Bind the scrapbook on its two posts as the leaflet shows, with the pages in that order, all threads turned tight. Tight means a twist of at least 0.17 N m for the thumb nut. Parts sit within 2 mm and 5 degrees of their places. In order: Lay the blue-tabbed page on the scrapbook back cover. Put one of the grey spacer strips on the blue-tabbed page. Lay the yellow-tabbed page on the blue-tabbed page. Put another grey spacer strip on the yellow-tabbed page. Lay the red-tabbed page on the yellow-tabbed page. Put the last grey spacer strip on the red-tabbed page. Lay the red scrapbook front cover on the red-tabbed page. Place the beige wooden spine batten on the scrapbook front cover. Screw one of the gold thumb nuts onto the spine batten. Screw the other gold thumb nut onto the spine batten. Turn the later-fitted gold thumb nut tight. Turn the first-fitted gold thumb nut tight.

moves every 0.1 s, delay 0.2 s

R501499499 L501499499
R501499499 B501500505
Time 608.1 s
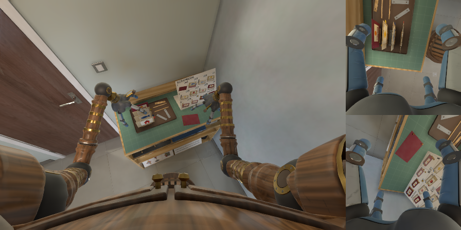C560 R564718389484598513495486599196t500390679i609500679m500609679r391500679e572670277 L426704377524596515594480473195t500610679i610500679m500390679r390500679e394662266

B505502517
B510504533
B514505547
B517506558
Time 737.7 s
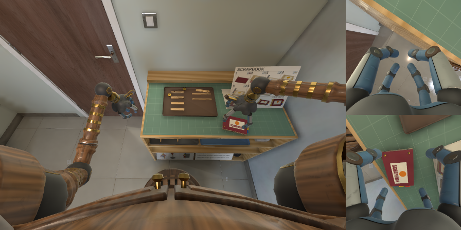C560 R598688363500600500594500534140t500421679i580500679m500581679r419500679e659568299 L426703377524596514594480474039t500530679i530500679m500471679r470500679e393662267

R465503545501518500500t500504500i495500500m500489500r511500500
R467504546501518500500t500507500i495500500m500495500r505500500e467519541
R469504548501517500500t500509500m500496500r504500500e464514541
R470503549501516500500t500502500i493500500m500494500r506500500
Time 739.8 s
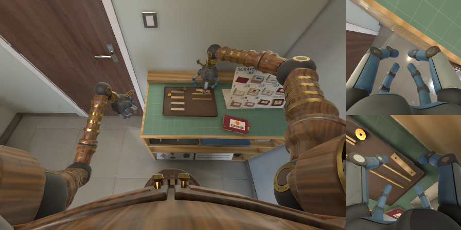C560 R560694427500600499599500483110t500435679i564500679m500564679r435500679e612586344 L426703376524596514594480473039t500530679i530500679m500471679r470500679e394662266

R500510499
R501520499501501500500
R501523499
R500520500
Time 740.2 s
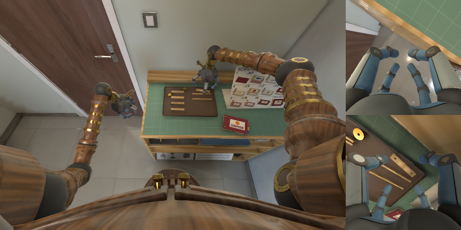C560 R561698427500600500598500482110t500435679i564500679m500564679r435500679e610589344 L426703376524596514594480473039t500530679i530500679m500471679r470500679e394662266

R500517499e489510502
R501511498
R500505498
hold
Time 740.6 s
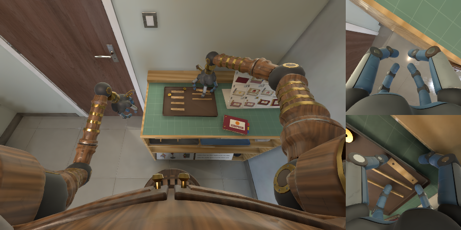C560 R561706428500600500598500482110t500435679i564500679m500564679r435500679e608593344 L426703376524596514594480473039t500530679i530500679m500471679r470500679e394662265

hold
R500501499
Rt500503500i497500500m500497500r502500500
Rt500509500i491500500m500492500r508500500
R499500499t500512500i488500500m500488500r512500500
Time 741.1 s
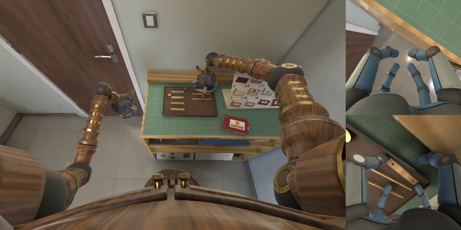C560 R561706428500600500598500482110t500435679i564500679m500564679r436500679e607594344 L426704376524596514594480473039t500530679i530500679m500471679r470500679e394662266

Rt500505500i495500500
Ri495500500m500495500r505500500
Rt500499500m500495500r503500500
Rt500501500i498500500m500499500r501500500
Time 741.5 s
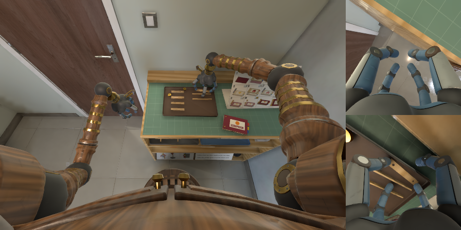C560 R561706428500600500598500482093t500444679i555500679m500557679r446500679e607593344 L426703376524596514594480473039t500530679i530500679m500471679r470500679e394662266

Rt500505499i495500499m500494499r505500499
Rt500506499i495500498m500493499r505500499
Rr505500499
hold
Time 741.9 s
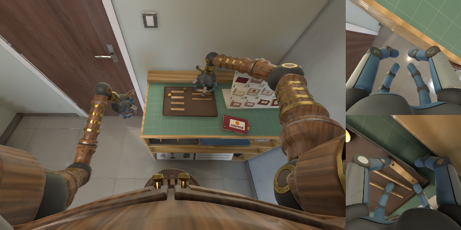C560 R561706428501600500598499482091t500446679i550500679m500557679r449500678e608593344 L426703376524596514594480473039t500530679i530500679m500471679r470500679e394662266

Ri499500500
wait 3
R499497498
R499493498
R499487499
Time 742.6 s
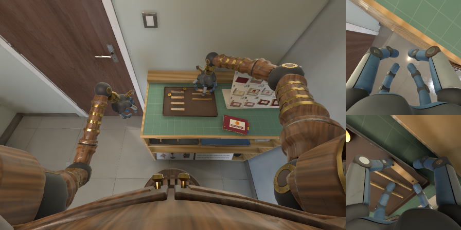C560 R561706428501600500598499482089t500448678i547500677m500556679r452500678e608593344 L426703376524596514594480473039t500530679i530500679m500471679r470500679e394662266

R500482499
R500479499
R501479499e501488503
R500486499
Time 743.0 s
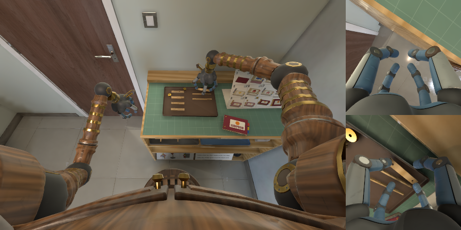C560 R561700428500600501598500482088t500447679i547500677m500555679r452500678e611590343 L426703376524596514594480473039t500530679i530500679m500471679r470500679e394662265

hold
hold
hold
R504495483500493500500
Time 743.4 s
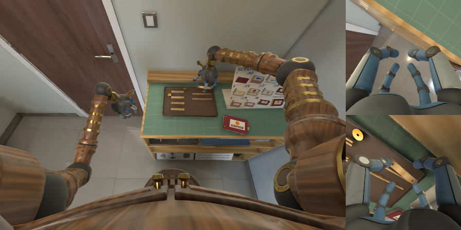C560 R561696428500600500598500482088t500447679i547500677m500555679r452500678e611587344 L426703376524596514594480473039t500530679i530500679m500471679r470500679e394662266

R509490467500486500500
R515490455500480500500e537489480
R518492449499476500500e538488476
R519495448499473500500e536489475
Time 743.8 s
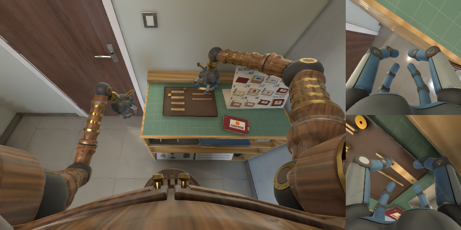C560 R563694418500600501600500496088t500447679i547500677m500555679r452500678e623583337 L426703376525596514594480473039t500530679i530500679m500471679r470500679e394662265

R518497449499471500500e532490475
R518500449498470500500e529491475
R519501451499469500500e527489475
R520503451499470500500e525490475
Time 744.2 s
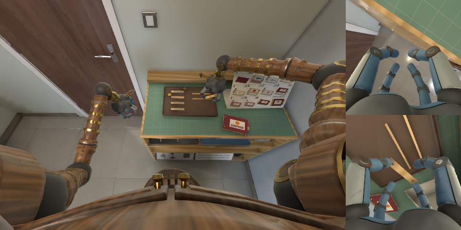C560 R571692397500600501593499537088t500447679i547500677m500555679r452500678e639578326 L426703376525596514594480473039t500530679i530500679m500471679r470500679e394662266

R520504451498470500500e523490475
R522505451498470500500e522489474
R523506452499472500500e521491472
R525507455499475500500e519490473
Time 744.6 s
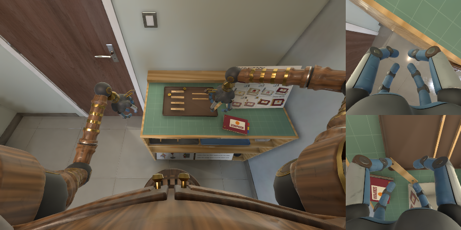C560 R580693376500600501566499575088t500447679i547500677m500555679r452500678e650572313 L426703376524596514594480473039t500530679i530500679m500471679r470500679e394662266

R525507460499479500500e516489476
R523506474499485500500
R519503487499490500500
R511501495499495500500
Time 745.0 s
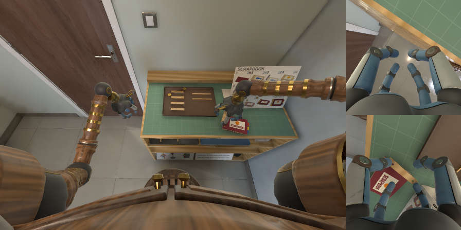C560 R591696358500600500535499594088t500447679i547500677m500555679r452500678e658567302 L426703376524596514594480474039t500530679i530500679m500471679r470500679e394662267

R503500498
hold
R499499499500500499500
hold
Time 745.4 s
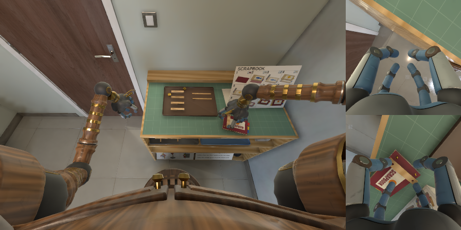C560 R595697356500600500529500596088t500447679i547500677m500555679r452500678e659566300 L426703376524596514594480474039t500530679i530500679m500471679r470500679e393662266

hold
R492500501
R486501503500500499500
R489502502
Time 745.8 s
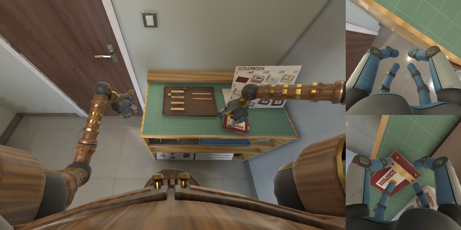C560 R595697356501600500529500596088t500447679i547500677m500555679r452500678e659567301 L426703376524596514594480473039t500530679i530500679m500471679r470500679e394662266

R495502500
R499503499
R500504499
R500504499
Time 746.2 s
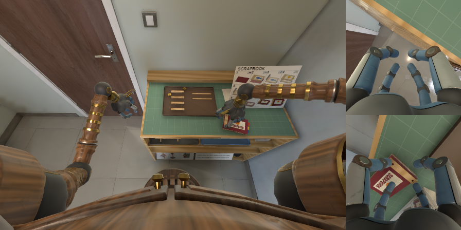C560 R591698357502600500528500596088t500447679i547500677m500555679r452500678e657569303 L426703376524596514594480474039t500530679i530500679m500471679r470500679e394662266

R499504499
R499505499
R500505499
hold
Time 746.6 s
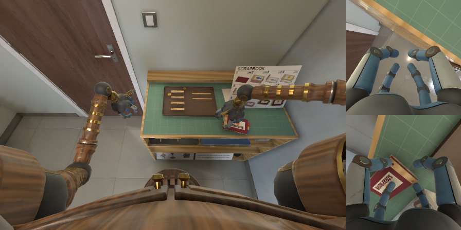C560 R591701357501600500528500596088t500447679i547500677m500555679r452500678e657571304 L426703376524596514594480473039t500530679i530500679m500471679r470500679e394662266

hold
hold
R499499498
R499497498499499500500e498496504
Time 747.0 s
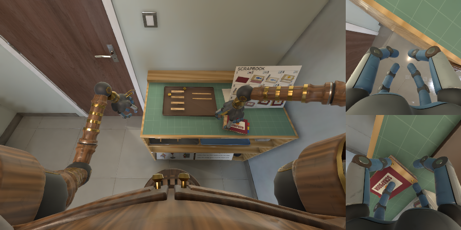C560 R591701357502600501528499596089t500446679i547500677m500554678r452500678e657571304 L426703377524596514594480473039t500530679i530500679m500471679r470500679e394662267

R500497499e497496505
hold
R499500499
R499501499
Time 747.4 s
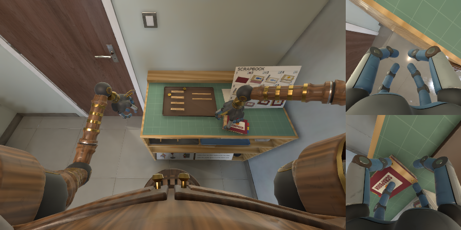C560 R591701357502600500528500596089t500446679i547500677m500554679r452500678e657570304 L426703376524596514594480473039t500530679i530500679m500471679r470500679e394662266

R499502499
R500503499
hold
hold
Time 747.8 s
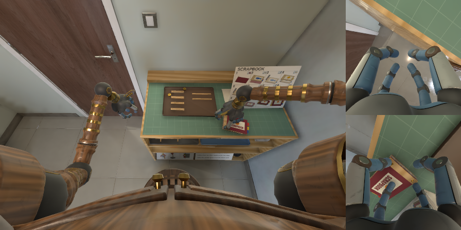C560 R591702357502600500528499596089t500446679i547500677m499554678r452500678e657571304 L426703377524596514594480473039t500530679i530500679m500471679r470500679e394662266

hold
R499499499
R499497498
R499497499
hold
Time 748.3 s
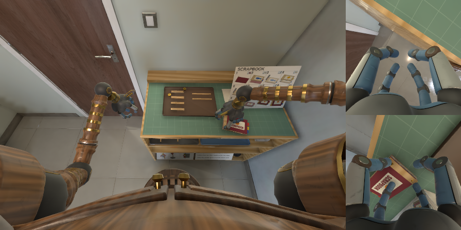C560 R591701357502600500528500596089t500446679i547500677m500554679r452500678e657571304 L426703376524596514594480473039t500530679i530500679m500471679r470500679e394662266

R499500499
R499501499
R500502499
R500503499
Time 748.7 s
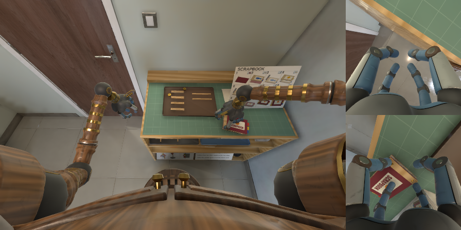C560 R591702357502600500528500596089t500446679i547500677m500554679r452500678e657571304 L426703376524596514594480473039t500530679i530500679m500471679r470500679e394662266

hold
hold
R499499498
R499497498
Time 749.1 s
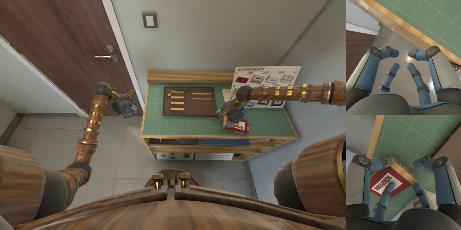C560 R591702358502600500528499596089t500446679i547500677m500554678r452500678e657571304 L426703377524596514594480473039t500530679i530500679m500471679r470500679e394662266

R499497499
hold
R500500499
R500502499
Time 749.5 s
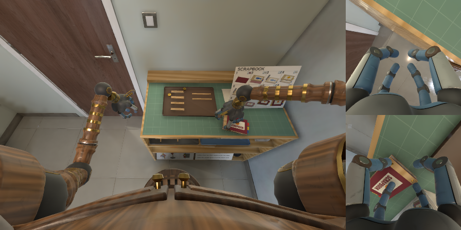C560 R591701357502600500528500596089t500446679i547500677m500554679r452500678e657571304 L426703376524596514594480474039t500530679i530500679m500471679r470500679e394662266

R499502499
R499503499
hold
hold
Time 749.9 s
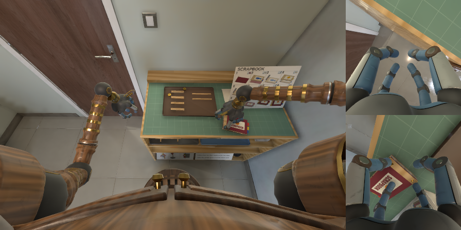C560 R591702357502600500528499596089t500446679i547500677m499554678r452500678e657571304 L426703377524596514594480473039t500530679i530500679m500471679r470500679e394662266

R499498498
R499494498
R500491499e500491502
R500490499
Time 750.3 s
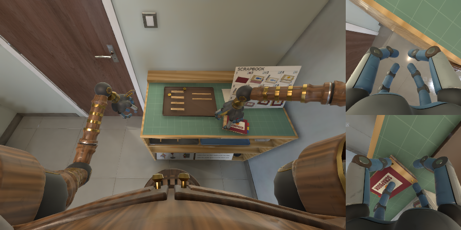C560 R591701357502600500528500596089t500446679i547500677m500554679r452500678e657571304 L426703376524596514594480473039t500530679i530500679m500471679r470500679e394662266

R499493499
hold
hold
hold
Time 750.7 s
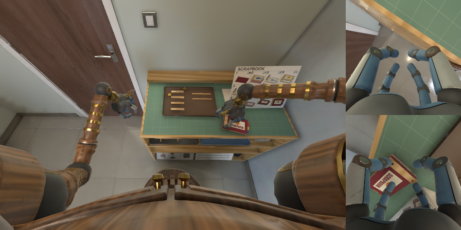C560 R591698357502600500528500596089t500446679i547500677m500554679r452500678e657568304 L426703376524596514594480474039t500530679i530500679m500471679r470500679e394662266

hold
R506498497
R512497495
R510497496
hold
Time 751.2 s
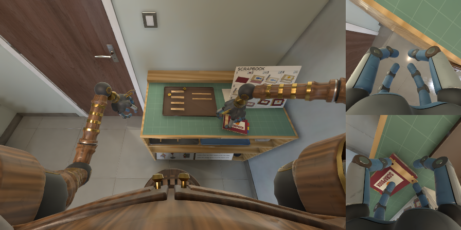C560 R594698356502600500528500596089t500446679i547500677m500554679r452500678e658567302 L426703376524596514594480473039t500530679i530500679m500471679r470500679e394662266

hold
hold
hold
R492500501
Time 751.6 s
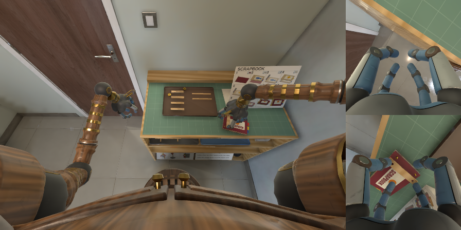C560 R595697356502600500528500596089t500446679i547500677m500554679r452500678e658567301 L426703376524596514594480473039t500530679i530500679m500471679r470500679e394662266

R486501502500500499500
R489502502
R496502501
R499503499
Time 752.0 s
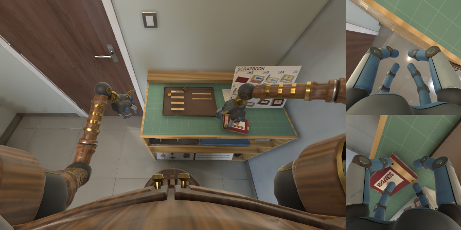C560 R591698357503600499528500596089t500446679i547500677m500554679r452500678e657568304 L426703376524596514594480474039t500530679i530500679m500471679r470500679e394662266

R500503498
R500503499
R499503499
R499504499
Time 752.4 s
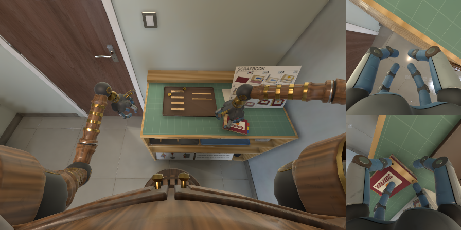C560 R591700357502600499528500596089t500446679i547500677m500554679r452500678e656570304 L426703376524596514594480473039t500530679i530500679m500471679r470500679e394662266

R500503499
hold
R499500499
Re498498504
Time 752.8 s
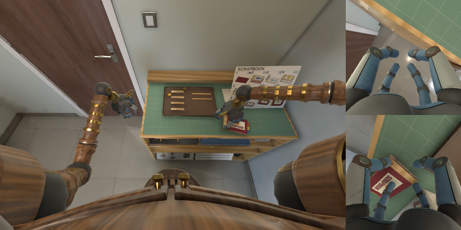C560 R591701357502600499528500596088t500446679i547500677m500554679r452500678e656571304 L426703376524596514594480473039t500530679i530500679m500471679r470500679e394662266

hold
hold
hold
Rt500499500i505500501m501500500r495500501
Rt500492500i514500501m501508500r486500501
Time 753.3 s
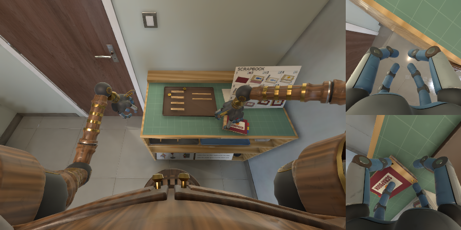C560 R591702357502600500528500596089t500446679i547500677m499554679r452500678e656570305 L426703376524596514594480473039t500530679i530500679m500471679r470500679e394662266

Rt500487500i519500501m501513500r481500501
Rt500488500i515500501m500514501
Ri509500500m500508500
Rm500503500
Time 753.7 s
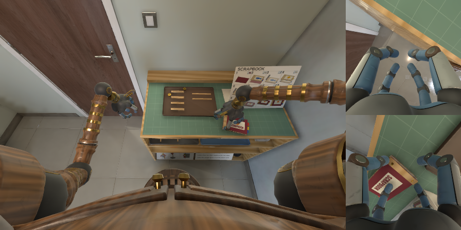C560 R591702357502600500528500596111t500435679i564500679m500565679r436500679e656570305 L426703376524596514594480473039t500530679i530500679m500471679r470500679e394662266

Rr498500500
hold
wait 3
R501499498
R507499496499500496500
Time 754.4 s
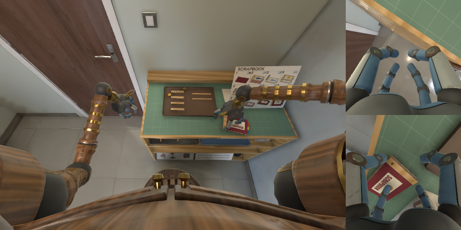C560 R591702357502600499528500596116t500432679i568500679m500568679r432500679e656570305 L426703376524596514594480473039t500530679i530500679m500471679r470500679e394662266

R514499494498499493500
R514500494498499494500
R513502494
R512503495
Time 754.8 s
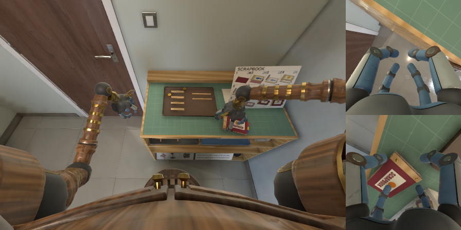C560 R596702355509600497527500596116t500432679i568500679m500568679r432500679e656569306 L426703376524596514594480473039t500530679i530500679m500471679r470500679e394662266

R511503496
R507502497
R503500498
R502499498
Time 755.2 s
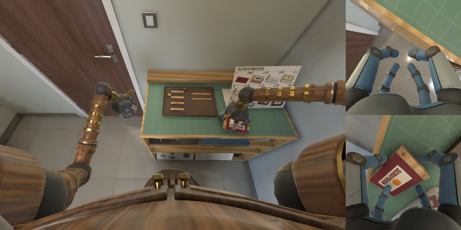C560 R601703354510599497527500596116t500432679i568500679m500568679r432500679e657569303 L426703376524596514594480473039t500530679i530500679m500471679r470500679e394662266

hold
R501499498
R502499499
R502499499e499498502
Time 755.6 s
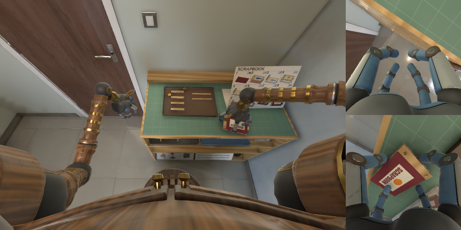C560 R602703354510599497527500596116t500432679i568500679m500568679r432500679e658569302 L426703376524596514594480473039t500530679i530500679m500471679r470500679e394662266

R501499499e498497504
Re499500502
hold
hold
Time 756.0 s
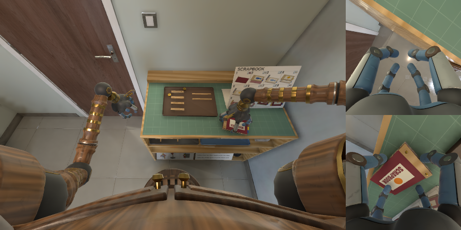C560 R603703354510599497527500596116t500432679i568500679m500568679r432500679e658568303 L426703376524596514594480474039t500530679i530500679m500471679r470500679e394662266

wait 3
R498496499
R496491500
R495483500
R494475500
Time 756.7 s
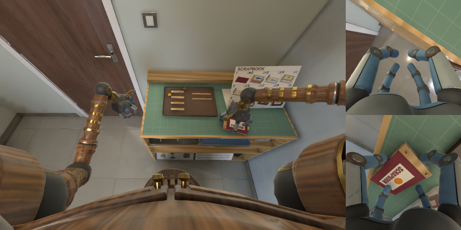C560 R602702354510599497527500596116t500432679i568500679m500568679r432500679e658567302 L426703376524596514594480473039t500530679i530500679m500471679r470500679e394662266

R494470500e498478503
R495469500
R497480500
hold
